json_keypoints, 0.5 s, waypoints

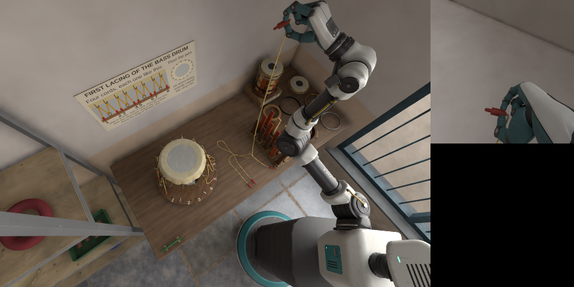R 389 -574 997, 81 -46 -36, 31 -17 93, 2, tips 17 34 106, 20 57 108, 6 45 63, -10 43 56, -22 42 51. Base. Camera 529 -37 1405, 1 -38 -92, -99 -10 3
{"arm": {"points": [291.5, -518.1, 1039.6, 385.2, -572.0, 986.3, 392.1, -575.8, 1006.9], "thumb": [17.0, 34.3, 105.9], "index": [19.9, 57.3, 107.9], "middle": [6.5, 45.4, 62.7], "ring": [-10.2, 42.9, 56.0], "little": [-21.9, 42.0, 50.8]}, "base": [0.0, 0.0, 0.000]}

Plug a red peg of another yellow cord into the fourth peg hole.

{"arm": {"points": [290.8, -515.5, 1106.2, 384.8, -571.1, 1055.5, 390.8, -574.5, 1074.3], "thumb": [18.9, 43.3, 101.0], "index": [20.6, 48.3, 102.9], "middle": [6.5, 45.4, 62.6], "ring": [-10.3, 43.0, 55.6], "little": [-21.6, 42.0, 50.9]}}
